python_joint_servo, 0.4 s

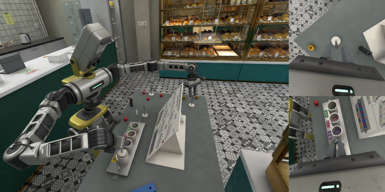R joints 77 59 -68 97 -60 87 -68, 421 -195 995, -18 58 -79, 96 29 0, 8. L joints 93 45 -92 39 -82 82 -36, 596 444 953, 17 -10 -98, -50 -86 0, 32. Torso joints 384. Base. Camera 783 -521 1529, -46 72 -52, 86 51 -6
right.servo_j([1.342, 1.028, -1.190, 1.691, -1.055, 1.527, -1.183])
right.gripper.move(0.008)
left.servo_j([1.623, 0.778, -1.602, 0.683, -1.437, 1.439, -0.630])
left.gripper.move(0.032)
torso.move(0.384)
base.move(0.000, 0.000, 0.000)

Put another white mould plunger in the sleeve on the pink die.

right.servo_j([1.326, 1.035, -1.232, 1.694, -1.066, 1.482, -1.217])
right.gripper.move(0.000)
left.servo_j([1.586, 0.782, -1.601, 0.689, -1.433, 1.401, -0.632])
